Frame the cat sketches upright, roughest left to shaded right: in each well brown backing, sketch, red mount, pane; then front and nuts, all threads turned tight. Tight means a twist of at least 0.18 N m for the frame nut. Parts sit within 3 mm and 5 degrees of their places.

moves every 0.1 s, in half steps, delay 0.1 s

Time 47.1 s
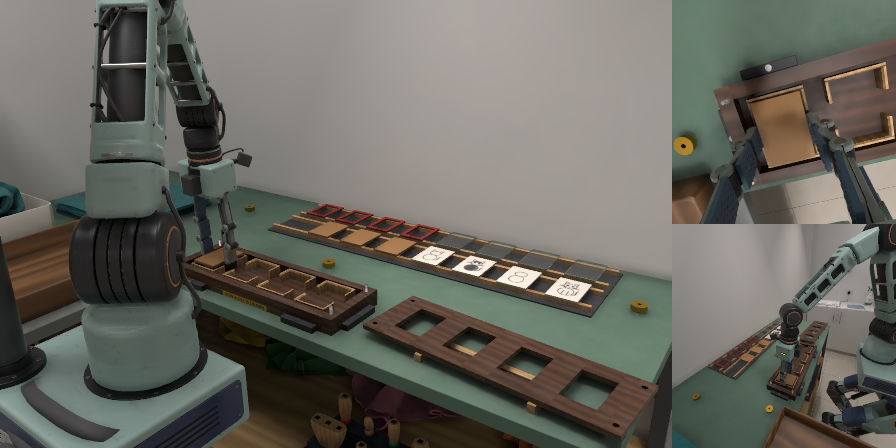C519 R441610535503600503579500438055e439485464

R500508500
R500510500
R500510500
R500510500
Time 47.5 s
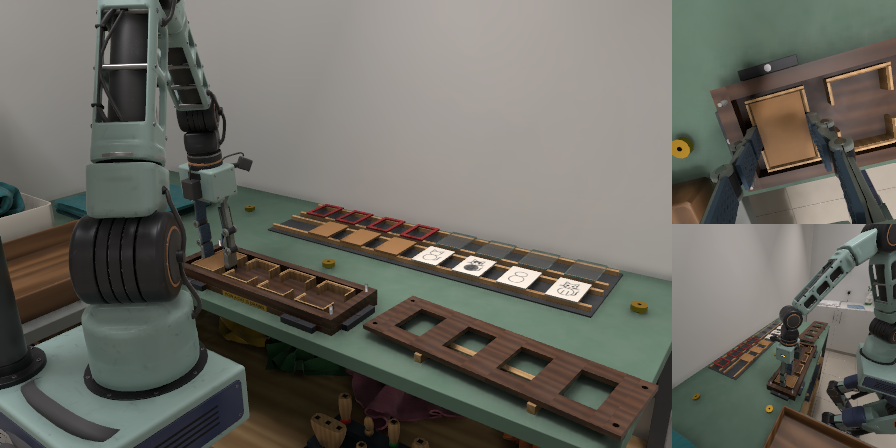C519 R441612535503600503579500438055e439486465

R500510500
R500510500
R500506500
hold
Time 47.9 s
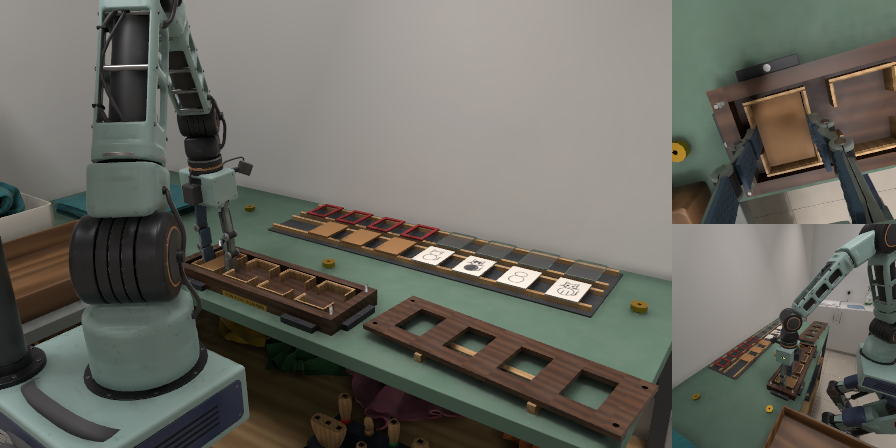C519 R441615535503600503579500438055e439486467

hold
R500502500500500500510
R500502500500500500507
hold
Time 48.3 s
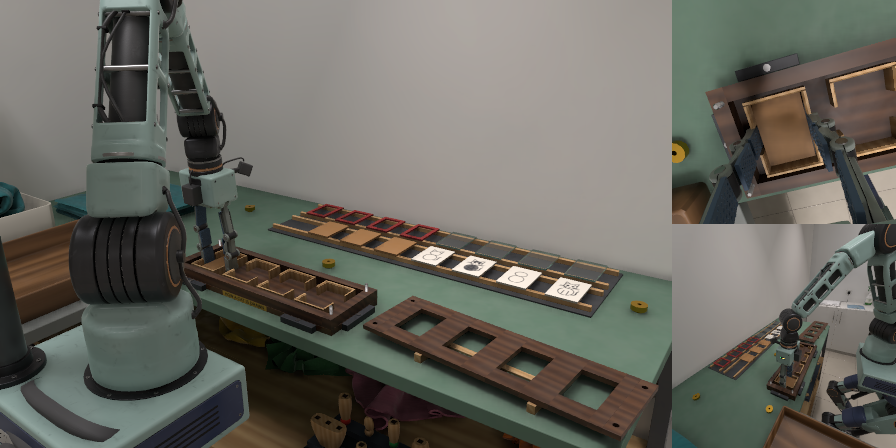C519 R441615535503600503579500438057e439486467

R500500500
R500494500
R500474500
R509454499500500500508
